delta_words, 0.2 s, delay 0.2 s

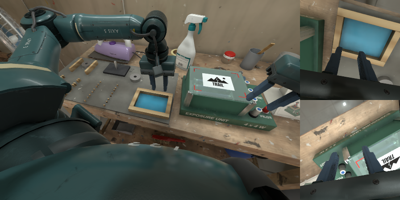R 321 266 219, -15 98 10, -87 -18 45, 50. L 37 323 335, 12 99 -2, -96 12 24, 34. Base. Head 36 50. Camera 430, 0 77 64, 100 0 0

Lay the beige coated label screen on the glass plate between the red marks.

R right 4 down 10 near 99 tipnear 2 cw 12 tipright 3 L left 86 down 38 near 24 tipaway 1 tipleft 6 B500500500 E499500
